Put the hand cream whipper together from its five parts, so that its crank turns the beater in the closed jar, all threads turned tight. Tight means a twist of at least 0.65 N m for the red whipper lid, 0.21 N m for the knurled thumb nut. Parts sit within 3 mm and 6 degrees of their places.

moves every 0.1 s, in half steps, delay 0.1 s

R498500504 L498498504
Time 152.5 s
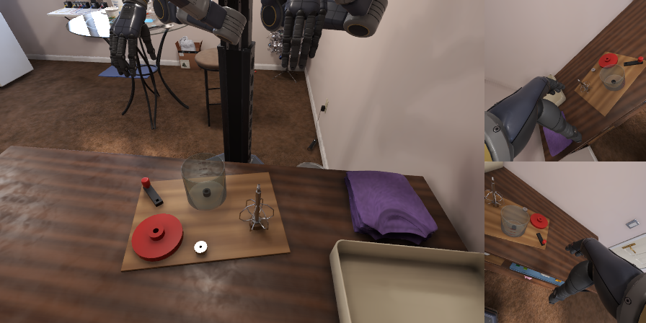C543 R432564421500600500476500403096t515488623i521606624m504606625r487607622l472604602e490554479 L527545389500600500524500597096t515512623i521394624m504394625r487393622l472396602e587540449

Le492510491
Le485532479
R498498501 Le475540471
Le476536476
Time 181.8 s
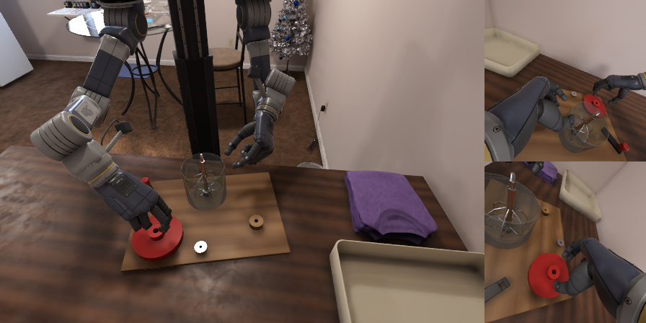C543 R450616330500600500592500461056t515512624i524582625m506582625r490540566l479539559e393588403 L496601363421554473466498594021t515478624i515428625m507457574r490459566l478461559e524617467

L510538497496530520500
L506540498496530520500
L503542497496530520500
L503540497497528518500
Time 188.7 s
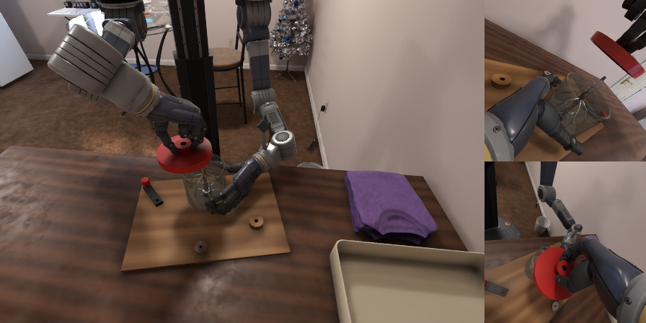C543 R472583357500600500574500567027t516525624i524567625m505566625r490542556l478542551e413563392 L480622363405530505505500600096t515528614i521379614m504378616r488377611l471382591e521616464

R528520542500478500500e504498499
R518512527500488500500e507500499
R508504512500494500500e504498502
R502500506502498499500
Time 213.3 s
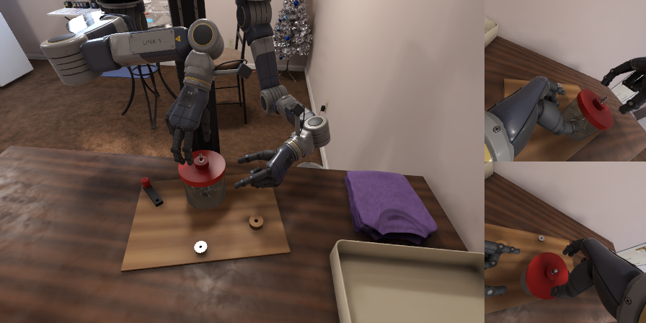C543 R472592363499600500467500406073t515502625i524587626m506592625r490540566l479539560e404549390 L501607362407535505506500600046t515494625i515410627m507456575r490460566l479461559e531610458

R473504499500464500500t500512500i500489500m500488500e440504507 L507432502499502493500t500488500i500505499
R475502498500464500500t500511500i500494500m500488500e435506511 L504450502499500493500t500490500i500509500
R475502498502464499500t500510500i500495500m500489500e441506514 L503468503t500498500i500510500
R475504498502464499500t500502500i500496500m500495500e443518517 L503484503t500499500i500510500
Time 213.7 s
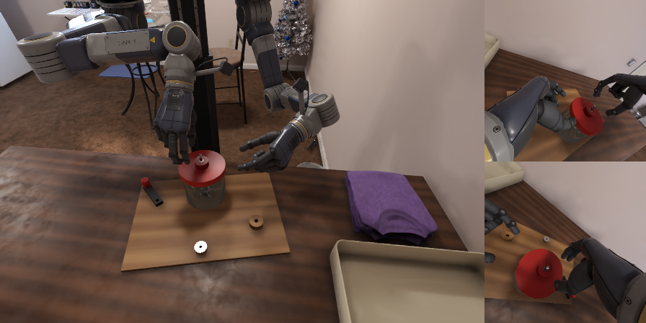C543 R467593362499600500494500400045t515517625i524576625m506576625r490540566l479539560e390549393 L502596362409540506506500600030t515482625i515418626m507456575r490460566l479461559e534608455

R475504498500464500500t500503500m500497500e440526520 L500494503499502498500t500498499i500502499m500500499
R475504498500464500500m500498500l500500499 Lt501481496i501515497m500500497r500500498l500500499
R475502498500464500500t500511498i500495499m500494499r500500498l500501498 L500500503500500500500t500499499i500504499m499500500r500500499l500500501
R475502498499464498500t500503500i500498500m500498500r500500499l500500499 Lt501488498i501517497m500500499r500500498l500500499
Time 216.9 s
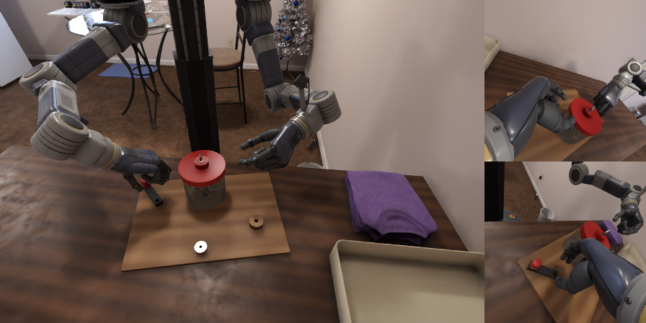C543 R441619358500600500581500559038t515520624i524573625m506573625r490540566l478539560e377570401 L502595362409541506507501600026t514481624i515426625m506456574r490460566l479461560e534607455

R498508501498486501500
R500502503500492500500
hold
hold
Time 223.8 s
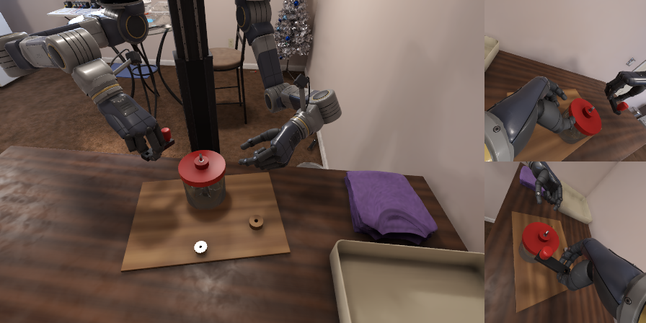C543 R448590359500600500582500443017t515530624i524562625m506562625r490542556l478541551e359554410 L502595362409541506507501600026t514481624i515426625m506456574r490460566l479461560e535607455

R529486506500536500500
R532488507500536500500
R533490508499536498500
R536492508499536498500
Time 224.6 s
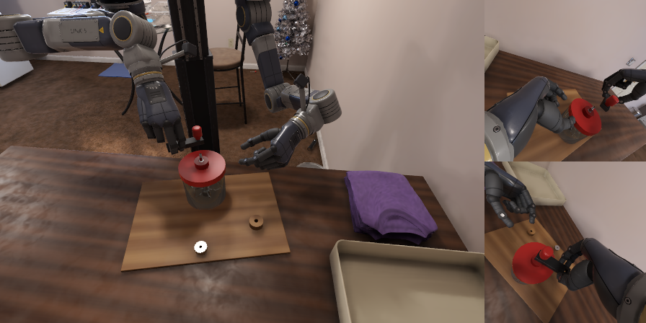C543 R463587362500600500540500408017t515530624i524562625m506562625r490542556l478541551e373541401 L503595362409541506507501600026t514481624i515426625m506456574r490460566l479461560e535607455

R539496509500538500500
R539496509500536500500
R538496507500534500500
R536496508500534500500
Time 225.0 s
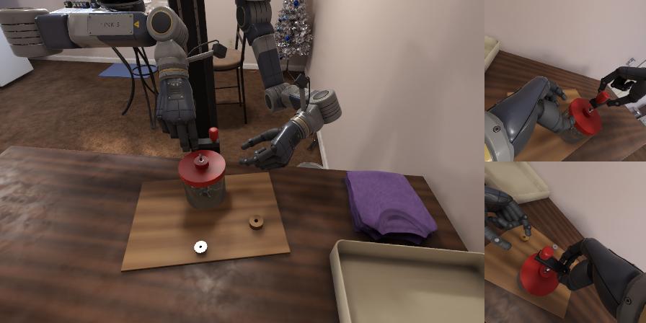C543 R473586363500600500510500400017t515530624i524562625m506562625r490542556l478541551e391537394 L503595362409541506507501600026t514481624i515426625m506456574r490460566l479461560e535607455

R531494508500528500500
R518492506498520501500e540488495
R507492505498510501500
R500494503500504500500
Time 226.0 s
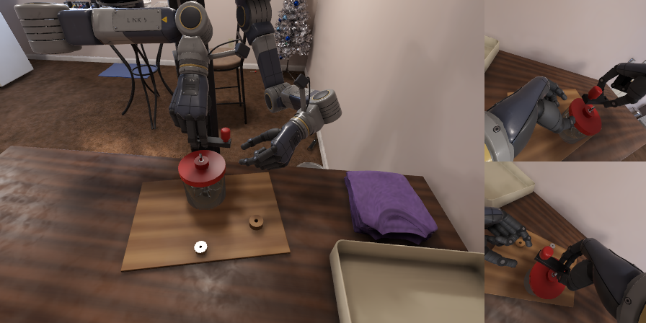C543 R478585364500600500493500400017t515530624i524562625m506562625r490542556l478541551e401534392 L503595362409541506507501600026t514481624i515426625m506456574r490460566l479461560e534607455

R500502503
R498508501
R498516501500498500500
R498522501
R498524501500498500500
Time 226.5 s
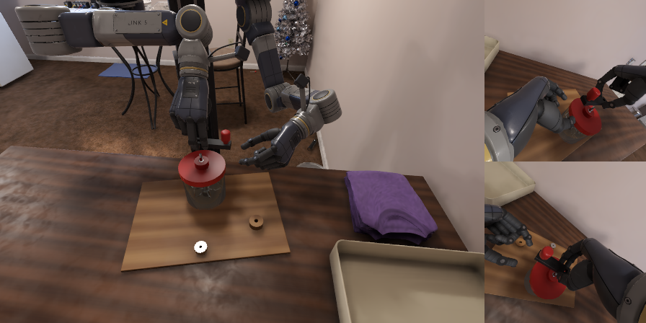C543 R478588364500600500494500400017t515530624i524562625m506562625r490542556l478541551e400537392 L503595362409541506507501600026t514481624i515426625m506456574r490460566l479461560e534607455

R498524501
R498522501499498498500
R498516501
R497510503500500500500
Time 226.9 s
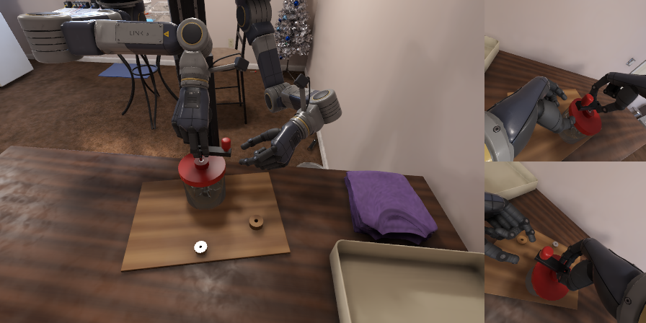C543 R478593363500600500495500400017t515530624i524562625m506562625r490542556l478541551e400539391 L503595362409541506507501600026t514481624i515426625m506456574r490460566l479461560e534607455

R497506503
hold
hold
hold
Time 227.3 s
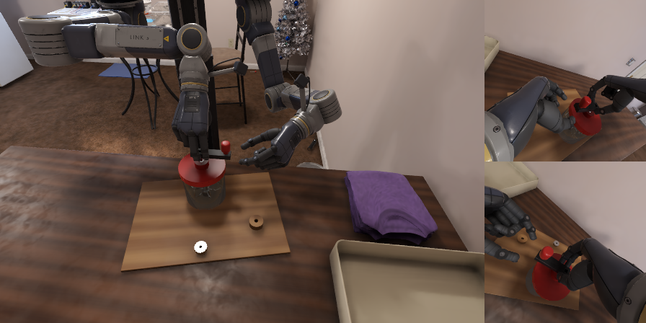C543 R477594363500600500495500400017t515530624i524562625m506562625r490542556l478541551e400540391 L503595362409541506507501600026t514481624i515426625m506456574r490460566l479461560e534607455

R500502503
R500504503e503496500
R500508503
R500510503
R500514503
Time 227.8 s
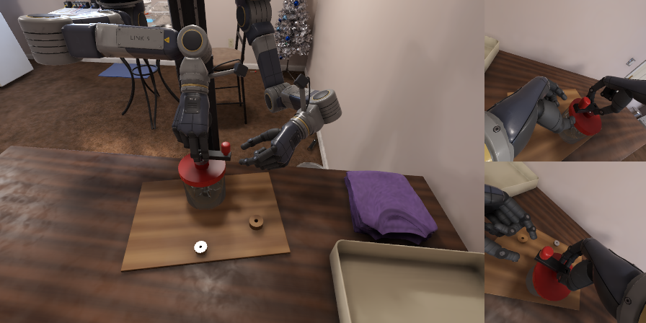C543 R478596364500600500495500400017t515530624i524562625m506562625r490542556l478541551e400540391 L503595362409541506507501600026t514481624i515426625m506456574r490460566l479461560e534607455

R498514501
R498508501
R498504501
hold
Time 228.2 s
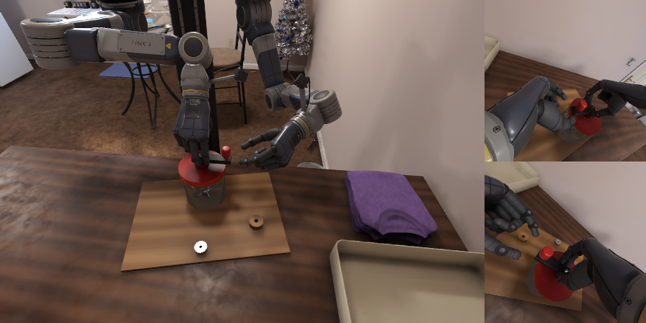C543 R478599363500600500495500400017t515530624i524562625m506562625r490542556l478541551e400541391 L503595362409541506507501600026t514481624i515426625m506456574r490460566l479461560e534607455

hold
Rt501515496i498491497m500493498r500501500
Rt500505499i499497499m500498499
Rt500499500i500501500m500501500r500499500
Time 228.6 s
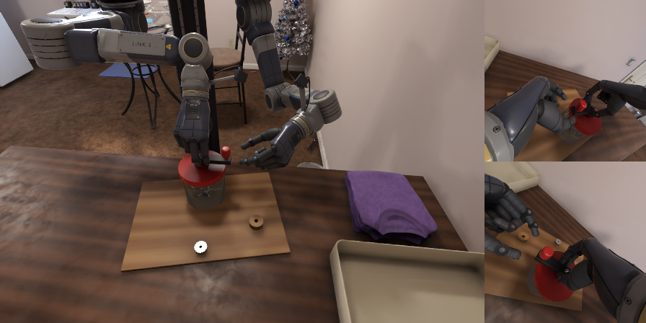C543 R478599363500600500495500400017t515530624i524562625m506562625r490542556l478541551e400542391 L503595362409541506507501600026t514481624i515426625m506456574r490460566l479461560e534607455

Rt500498500i501502500m500502500r500499500
Rt500497500i500503500m500503500
Rt500496500i500504500m500504500
Rt500489500i500512500m500512500r500500503l500500503
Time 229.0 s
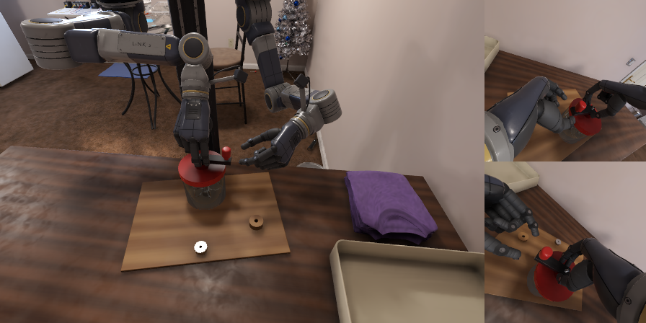C543 R478599363500600500495500400023t515527624i524565625m506565625r490542556l478541551e400542391 L503595362409541506507501600026t514481624i515426625m506456574r490460566l479461560e534607455

Rt500491500r500499504l500499503
Rt500494500r500499507l501498506
Rl500499503
Rr500500504l500500503
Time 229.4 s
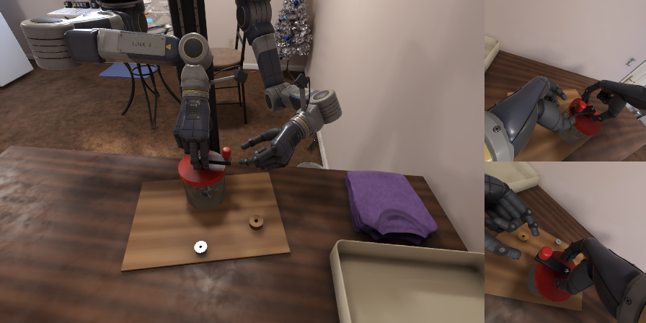C543 R478599363500600500495500400043t515518624i524576625m506575625r490541561l478540555e400542391 L503595362409541506507501600026t514481624i515426625m506456574r490460566l479461560e534607455

Rr500500502l500500502
Rr500500502
R500492503
R500482500l501500501
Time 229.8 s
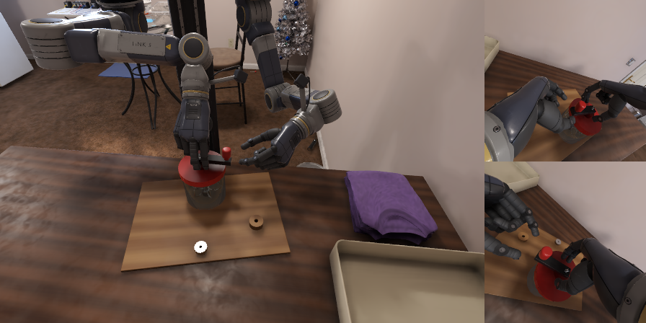C543 R478598363500600500495500400044t515517624i524576625m506576625r490540566l478539558e400541391 L503595362409541506507501600026t514481624i515426625m506456574r490460566l479461560e534607455

R499464493500498500500
R497454481500492500500
R498460449500482500500l500500501e485484505
R496472416500474500500e483492504
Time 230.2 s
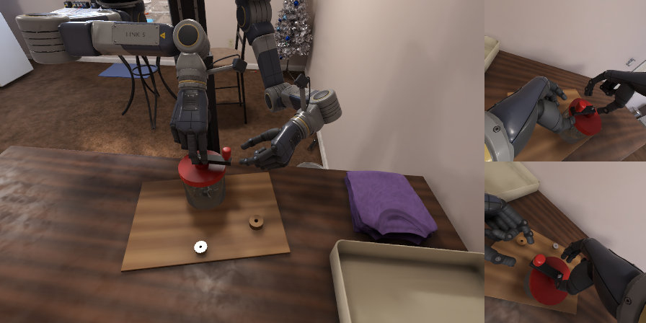C543 R478590357500600500502500400044t515517624i524576625m506576625r490540566l479539559e398538392 L503595362409541506507501600026t514481624i515426625m506456574r490460566l479461560e534607455

R496486400500468500500
R496502400499466498500
R498530415499466498500
R498560433499466498500e502546496
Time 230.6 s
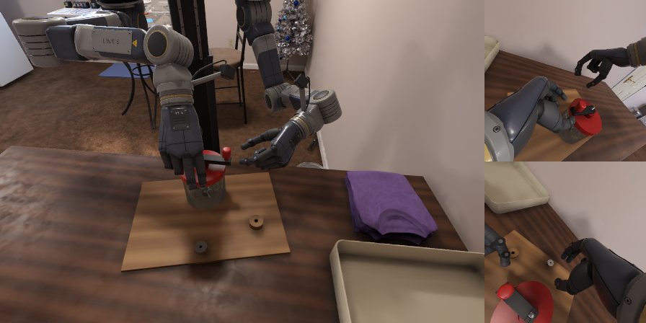C543 R477591336500600501527501404044t515517624i524576625m506576625r490540566l479539560e396543392 L503595362409541506507501600026t514481624i515426625m506456574r490460566l479461560e535607455

R500582450499466498500
R499592462499466498500
R500594466499468498500
R501590470499470498500e518558503
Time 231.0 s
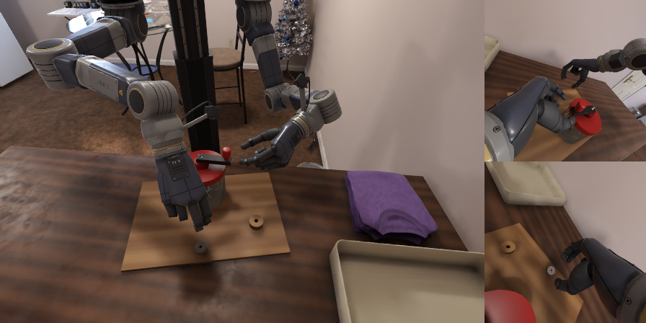C543 R477608327500600501548501412044t515517624i524576625m506576625r490540566l479539560e397552391 L503595362409541506507501600026t514481624i515426625m506456574r490460566l479461560e535608455

R500568479497478500500
R501542489497486500500
R502520499
hold
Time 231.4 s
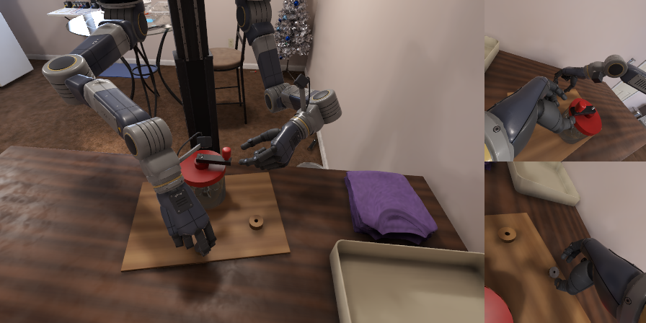C543 R477621322500600500560500420044t515517624i524576625m506576625r490540566l479539560e400562392 L503595362409541506507501600026t514481624i515426625m506456574r490460566l479461560e534607455

hold
hold
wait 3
R500504503t500499500i500501500m500501500
R498512504
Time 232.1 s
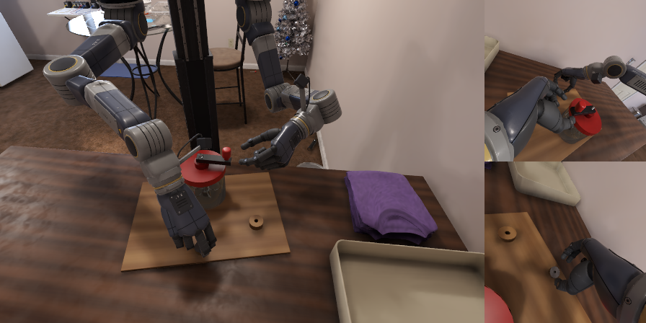C543 R477621322500600500560500420044t515517624i524576625m506576625r490540566l479539560e400563392 L503595362409541506507501600026t514481624i515426625m506456574r490460566l479461560e534607455

R498522504
R497530503
R500530503
R500526503
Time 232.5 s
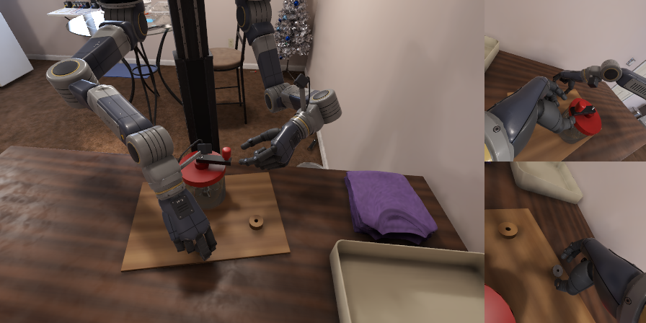C543 R477626322500600500560500420046t515516624i524577625m506577625r490540566l479539560e400565393 L503595362409541506507501600026t514481624i515426625m506456574r490460566l479461560e535607455

R500520503
R500516503
R500512503
R500506503
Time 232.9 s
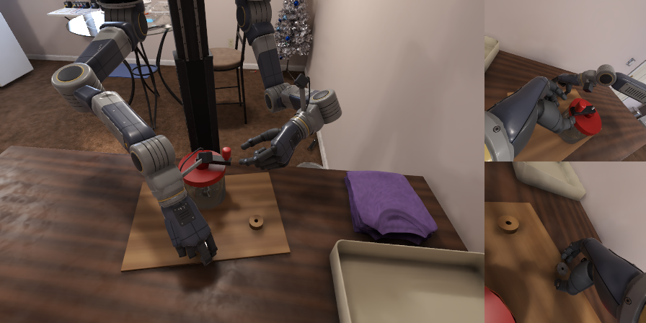C543 R477632322500600500560500420046t515516624i524577625m506577625r490540566l479539560e401569393 L503595362409541506507501600026t514481624i515426625m506456574r490460566l479461560e535607455

R500502503
hold
hold
hold
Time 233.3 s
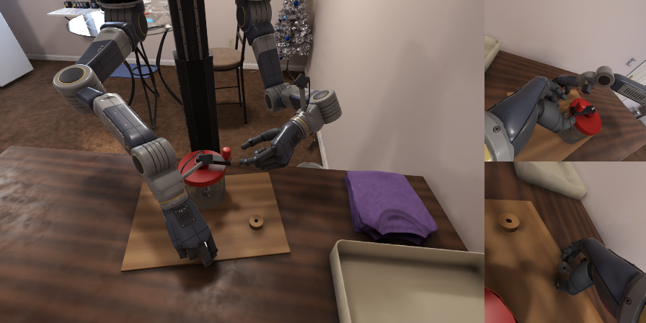C543 R477632322500600500560500420046t515516624i524577625m506577625r490540566l479539560e402569393 L503595362409541506507501600026t514481624i515426625m506456574r490460566l479461560e535607455

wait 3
Rt500505500i500495500m500495500 L494502502
L485506505
Rt500505500i500495500m500495500 L473510505500498500500
Rt500504500i500495500m500495500 L464514504500496500500
Rt500504500i500495500m500495500 L461518507
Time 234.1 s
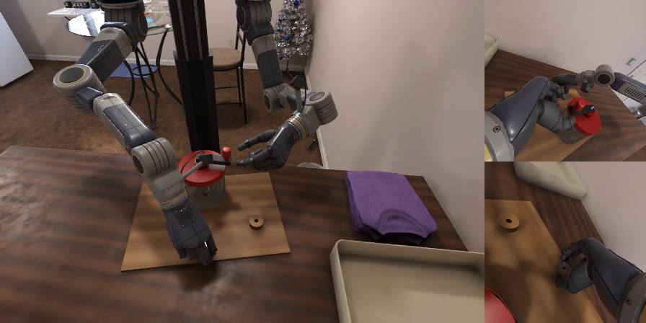C543 R477632322500600500560500420037t515521624i524572625m506572625r490540566l479539560e401569393 L500597362409541505506500600026t514481624i515426625m506456574r490460566l479461560e533609456

Rt500504500i500495500m500495500 L464518507500498500500
Rt500504500i500495500m500495500 L471512506
Rt500504500i500495500m500495500 L481506503500498500500
Rt500499500i500497500m500498500 L491504502
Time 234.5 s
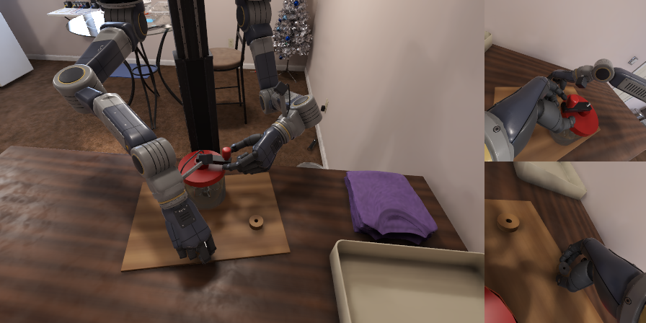C543 R477632322500600500560500420026t515525624i524566626m506566625r490540566l479539560e402569393 L491601363409541504504500600026t514481624i515426625m506456574r490460566l479461560e529612459

R500496503t500508498i499497499m500497498r500500499l500500499
R498490504t501516496i498494498m500494497r500500497l500500497 L500498503
R498480504t502523493i498491497m500491496l501500497e499484496
R498460504500494500500t502521494r500500497
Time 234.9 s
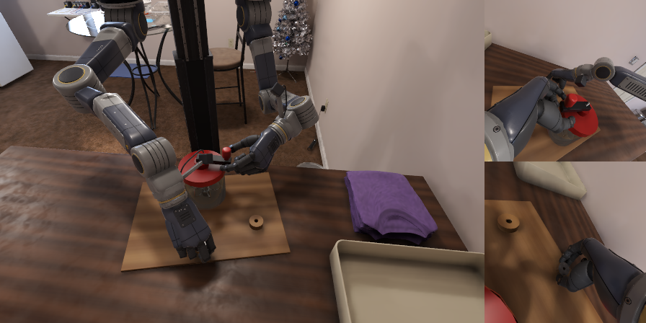C543 R477631322500600500560500420023t515527624i524565625m506564625r490540564l478539558e401567393 L491601363409541503504500600026t514481624i515426625m506456574r490460566l479461560e529612459

R499444508500486500500i499489497m500490497r500500497l501501498
R499442514500476500500l501500498
R499448517500468500500m500490496r500500497l500500498
R500452518500464500500l500500498
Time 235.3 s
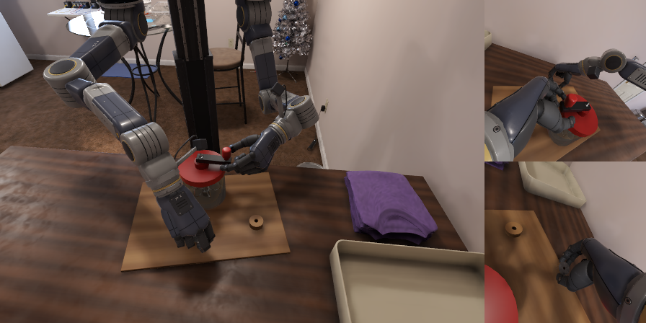C543 R477621323500600500568500427022t516528624i524564625m506564625r490540561l479540555e398564393 L491601363409541503504500600026t514481624i515426625m506456574r490460566l479461560e529612459

R499452517500462500500t501521494r500501497l500500498
R499450517500464500500
R500450518500464500500r500501498l500501498
R500452518500464500500e513480494
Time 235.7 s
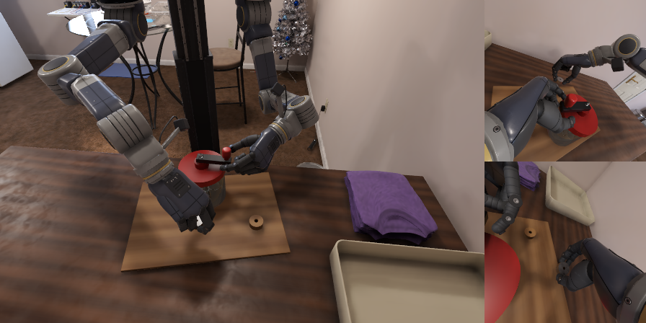C543 R476611327500600500586500449022t515528624i524564625m506564625r490541558l479540553e397562392 L491601363409541503504500600026t514481624i515426625m506456574r490460566l479461560e529612459

R500452518501464502500e520476493
R500452518500464500500r499501499l500501499e523482493
R500456521500464500500e522482495
R500458524500464500500e522478495
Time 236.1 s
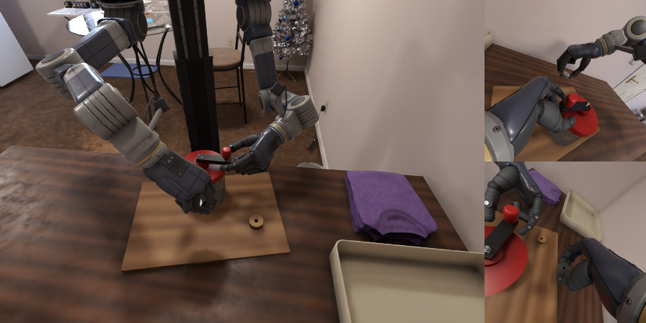C543 R476600330500600500597500475022t515528624i524564625m506564625r490541557l478541551e399558391 L491601363409541503504500600026t514481624i515426625m506456574r490460566l479461560e529612459

R499462527500464500500
R499468530501464502500
R499472533501464502500
R499476535500464500500
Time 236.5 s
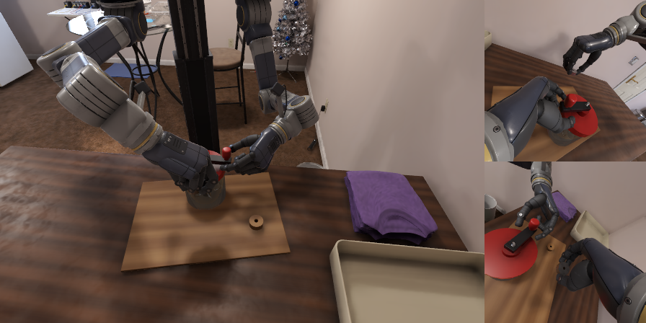C543 R476592336500600500600500506022t515528624i524564625m506564625r490542556l478542551e404553391 L491601363409541503504500600026t514481624i515426625m506456574r490460566l479461560e529612459

R500482540500464500500
R498486544500464500500
R498490547501466502500
R498494549501466502500e507498499
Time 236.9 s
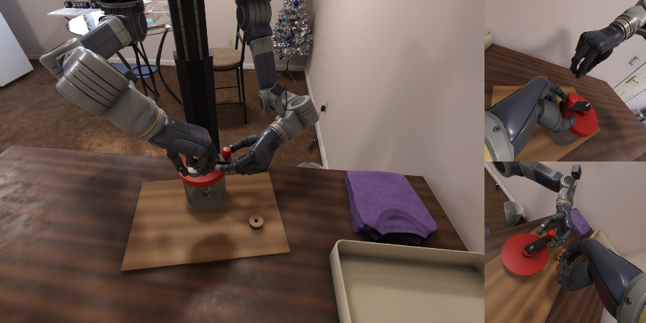C543 R476588344500600499595500531022t515528624i524564625m506564625r490542556l478542551e405553390 L491601363409541503504500600026t514481624i515426625m506456574r490460566l479461560e529612459

R499498551500464500500e503500500
R496498551500464500500e501504502
R496498551503464500500e510504499
R498500549503466500500e510504499
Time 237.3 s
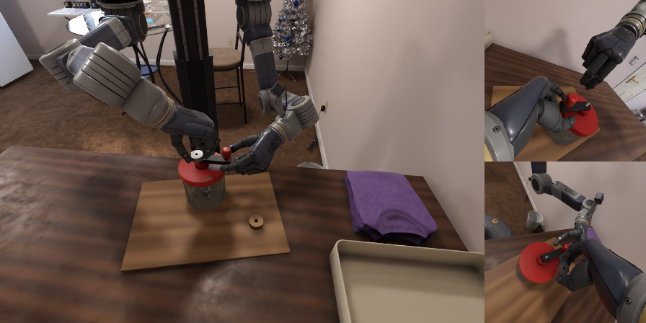C543 R475588356500600499581500558022t515528624i524564625m506564625r490542556l478542551e405554390 L491601363409541503504500600026t514481624i515426625m506456574r490460566l479461560e529612459

R499504545500468500500e507502499
R499508533500476500500e507502499
R499508517500486500500e510506499
R499504508
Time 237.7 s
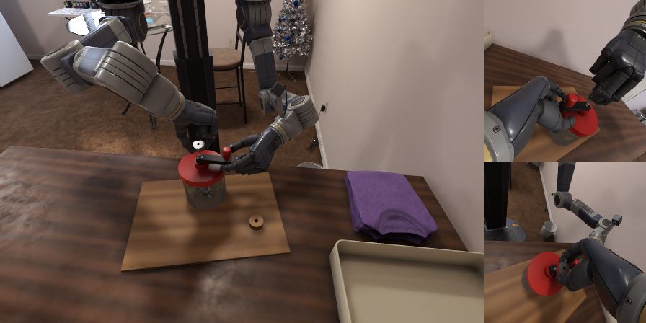C543 R475589363500600500567500574022t515528624i524564625m506564625r490542556l478542551e405555390 L491601363409541503504500600026t514481624i515426625m506456574r490460566l479461560e529612459

R500500503500498500500
R500498503
R500498503
Rt502521493r500501499
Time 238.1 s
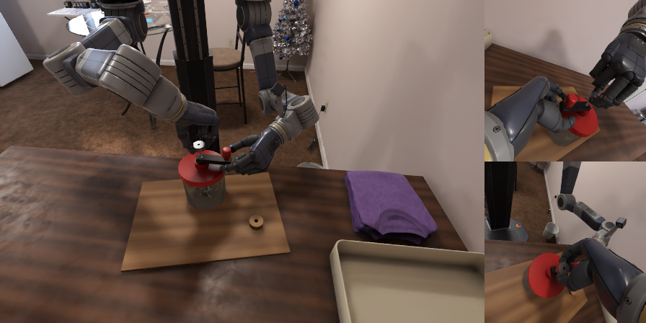C543 R475590364500600500566500575022t515528624i524564625m506564625r490542556l478542551e405555390 L491601363409541503504500600026t514481624i515426625m506456574r490460566l479461560e529612459

hold
hold
Lt501495500i500504500
hold
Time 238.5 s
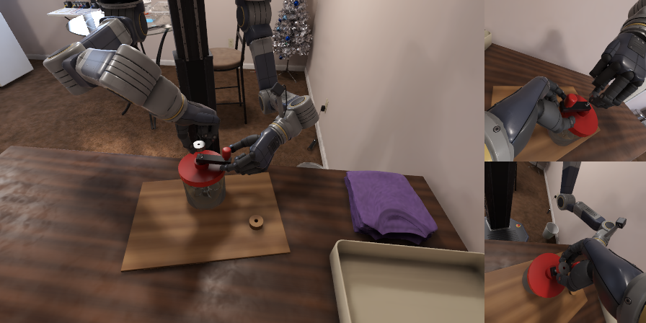C543 R475590364500600500566500575022t516528624i525564626m506564625r490543556l478542551e405555390 L491601363409541503504500600026t514481624i515426625m506456574r490460566l479461560e529612459

Li500504500
Lt500497500i500504500
Lt500497500i500504500
Lt500497500i500504500
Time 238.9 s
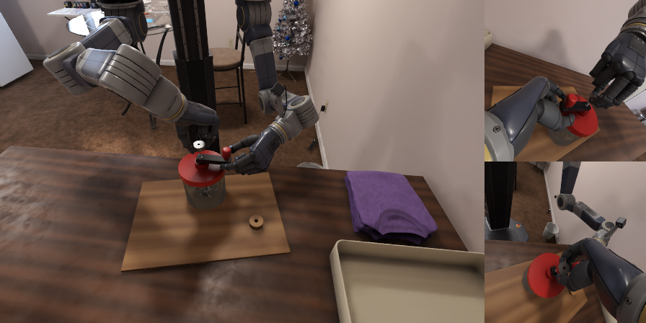C543 R475590364500600500566500575022t516528624i525564626m506564625r490543556l478542551e405555390 L491601363409541503504500600018t515476624i515431625m506456574r490460566l479461560e529612459

Lt500497500i500504500
Lt500497500i500504500
Lt500497500i500504500
Lt500497500i500504500
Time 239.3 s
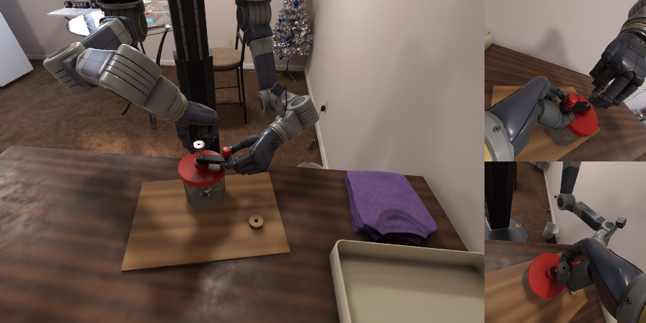C543 R475590364500600500566500575022t516528624i525564626m506564625r490543556l478542551e405555390 L491601363409541503504500600012t515472624i516435625m506456574r490460566l479461560e529612459

Lt500496500i500505500
Lt500494499i501507498
Lt502478492i504522491m500500497r500500497l500500498
Lt504464483i507534481
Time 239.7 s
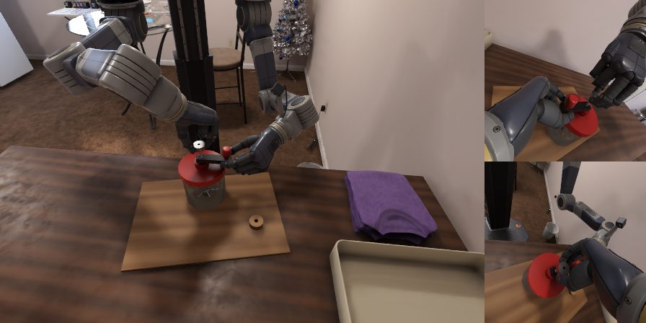C543 R475590364500600500566500575022t516528624i525564626m506564625r490543556l478542551e405555390 L491601363409541503504500600009t515471624i516438625m506456574r490460566l479461560e529612459

L500498503t505460480i507537479m500500497r500500497l501500497
L500494503t505460480i507538478m500500497r500500497
Lm500500497r500500497l501499498
Lm500500497r500500497l501500498
